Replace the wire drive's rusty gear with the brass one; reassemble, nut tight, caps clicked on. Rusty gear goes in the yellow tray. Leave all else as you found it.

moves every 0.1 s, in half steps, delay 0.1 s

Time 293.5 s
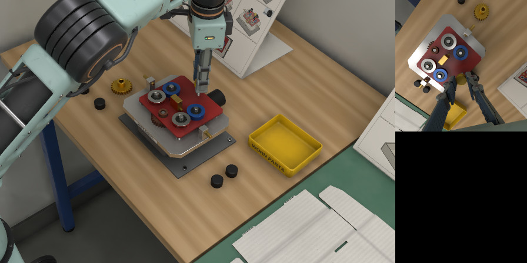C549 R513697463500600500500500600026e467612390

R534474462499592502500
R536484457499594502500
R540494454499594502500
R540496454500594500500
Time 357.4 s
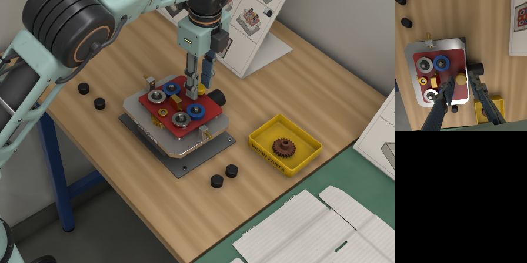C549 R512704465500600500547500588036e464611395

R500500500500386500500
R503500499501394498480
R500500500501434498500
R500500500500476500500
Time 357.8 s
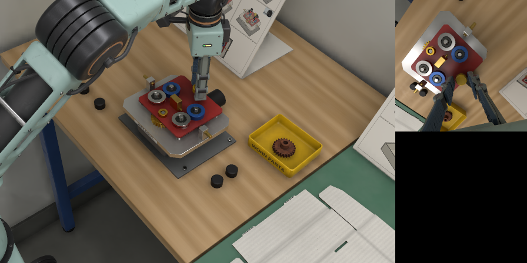C549 R512704465500600500477500597029e468613392

hold
hold
hold
hold
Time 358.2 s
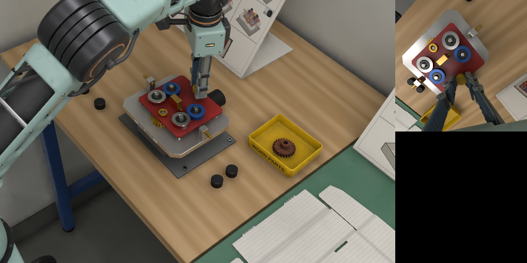C549 R512704465500600500475500597025e468613392

hold
R500500500500544500500
R500500500499590502500
R500500500499606502500
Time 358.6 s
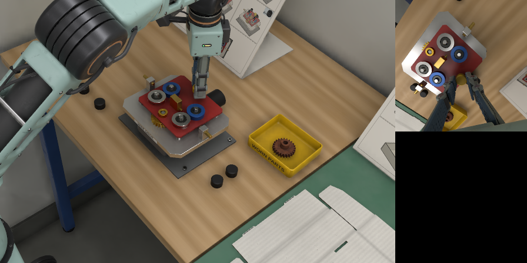C549 R512704465500600500508500600025e467612393

R500500500499606502500
R500500500499604502500
R500500500499606502500
R501500498499606502500
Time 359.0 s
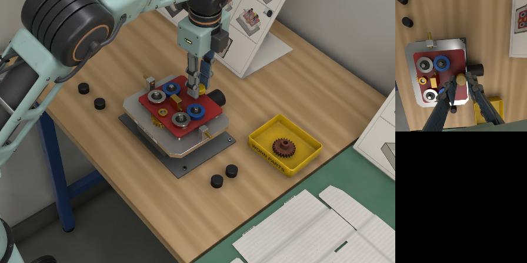C549 R512704465500600501577499564025e462610397

R499500497499606502500
R499500497499604502500
R499500497498604504500
R499500497500604504500
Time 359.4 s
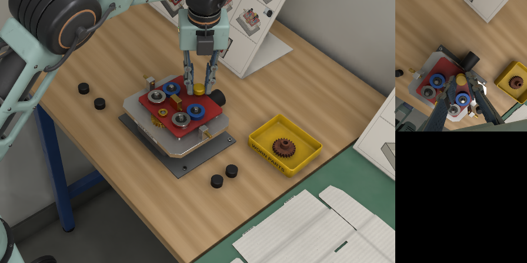C549 R512704465501600500599499489025e458609400

R499500497501606503500
R499502497499606502500
R499502497500606504500
R499502497501606503500e493500510
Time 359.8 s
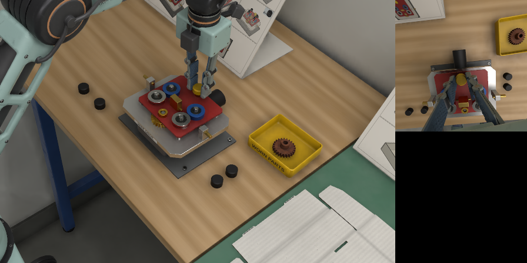C549 R512704465501600500562500421025e454608404

R499502497501606503500
R499502497501606503500
R499502497501600503500
R498502499502576501500
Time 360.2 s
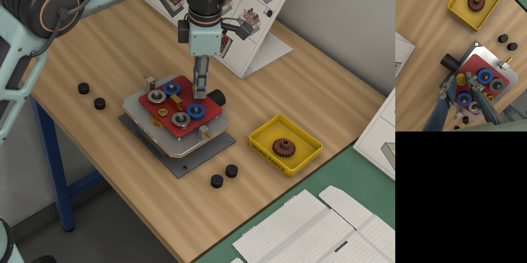C549 R512704465500600500487500401025e452608407

R498502499500554500500
R498502499500542500500
R498502499502540501500
R498502499502538501500
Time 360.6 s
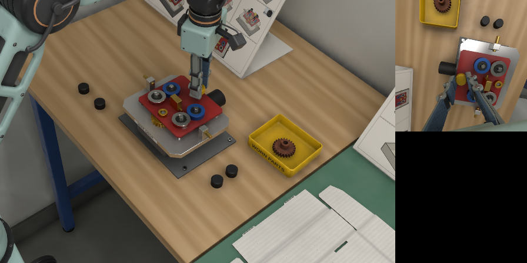C549 R512704465500600500453500412025e450608408

R498502499500538500500
R498502499500538500500
R498502499500538500500
R498502499500540500500
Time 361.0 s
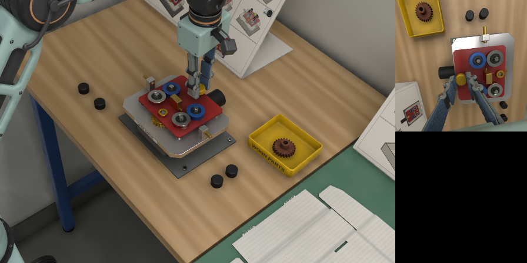C549 R512704465500600500429500429025e449608410

R498502499500540500500
R498502499500540500500
R500502500500538500500
R500502500502528501500
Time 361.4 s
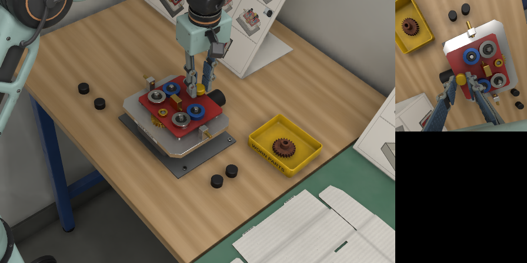C549 R512704465500600500412500452025e448608411

R500502500502520501500
R500502500500516500500
R500502500500516500500
R500500500500496500500
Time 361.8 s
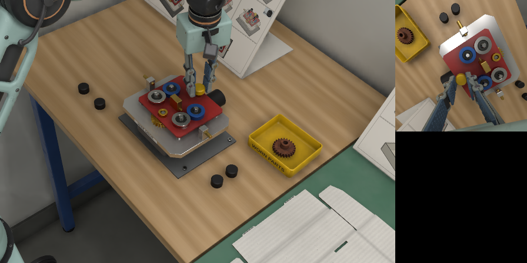C549 R512704465500600500407500463025e447608411

hold
hold
hold
hold
R500500500500498500510
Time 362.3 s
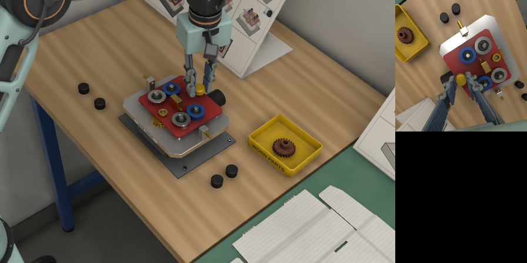C549 R512704465500600500408500460025e448608411

hold
hold
hold
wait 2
R500484500500496500500
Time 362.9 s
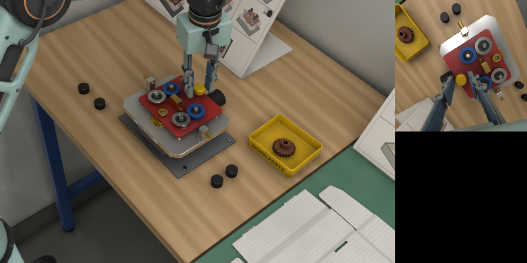C549 R512704465500600500409500460035e448608411

R493466501500488500500
R465454504500460500500
R434454510500428500497
R407468514499410497500
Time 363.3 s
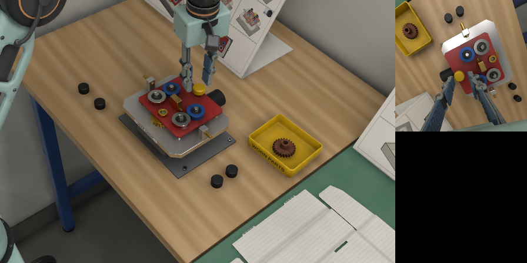C549 R507697466500600500420500441035e443604407

R391486513498404499500
R384496515497402501500
R384500515499400502500
R386504516500402500500
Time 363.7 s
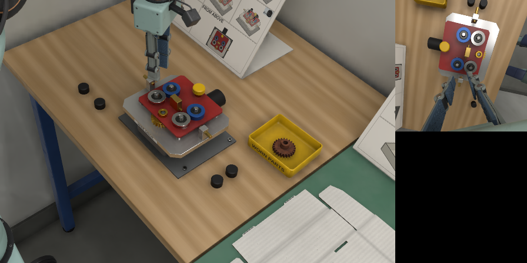C549 R483694469501600500480500402032e433598399

R387512514498402499500
R399538512497402501500
R417566509499408502500
R449590506499442502500
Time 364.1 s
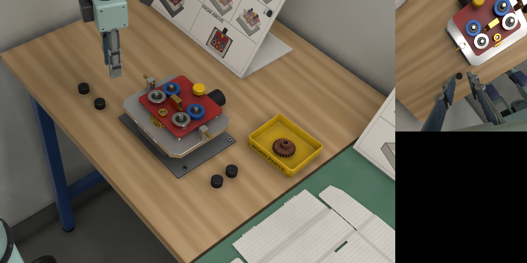C549 R460700471501600500551499414032e429596398

R477596503
R493576501
R498548499
R500522500
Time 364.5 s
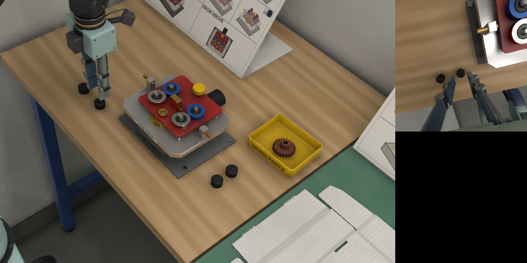C549 R455718472501600499565499424032e432599404

R500508500
hold
hold
R502512501
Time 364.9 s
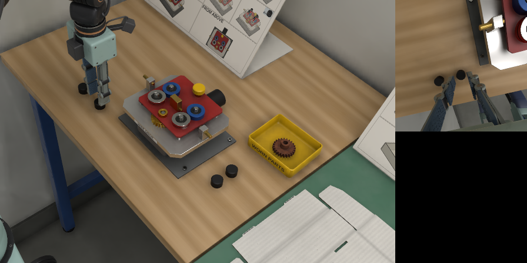C549 R455719472500600500565500424032e432599404

R502524501
R500530500
R500526500502500501500
R500516500
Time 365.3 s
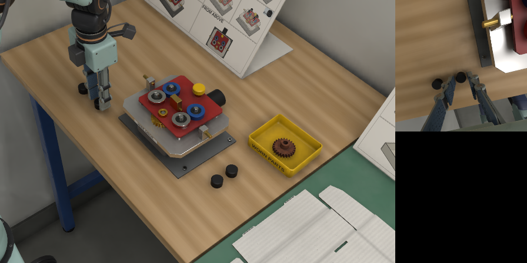C549 R456725472500600500565500424032e434601407

hold
hold
R500500500500500500481
R500500500
hold
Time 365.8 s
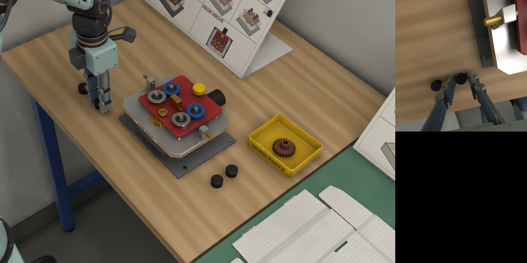C549 R456726472500600500565500424025e434601407

hold
hold
hold
hold
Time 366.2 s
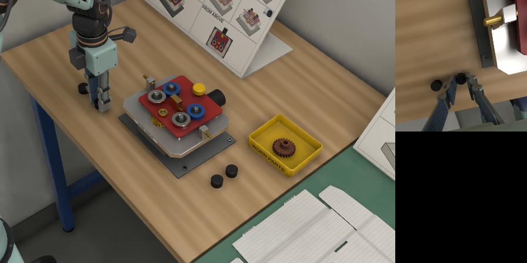C549 R456726472500600500565500424024e434601407

hold
R500482500
R500460500
R500430500
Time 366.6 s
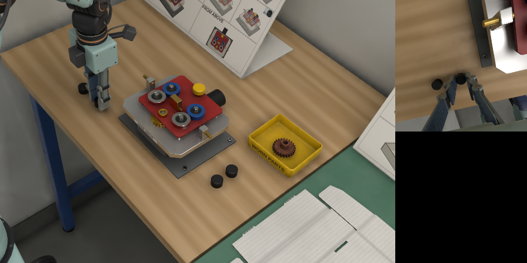C549 R456722472500600501565500424024e433600405

R502408501
R514394498
R535392496
R568416490
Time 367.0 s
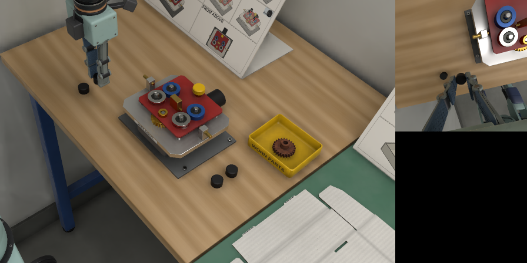C549 R459699472500600501565501424024e428595396

R598448486
R617476482
R622496481498500499500
R615512483
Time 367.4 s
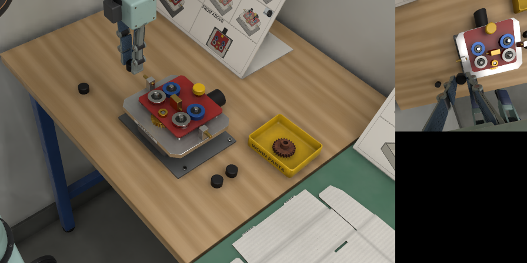C549 R482692468499600500565501424024e436598398

R600524485
R563532491
R528534497
R504520500
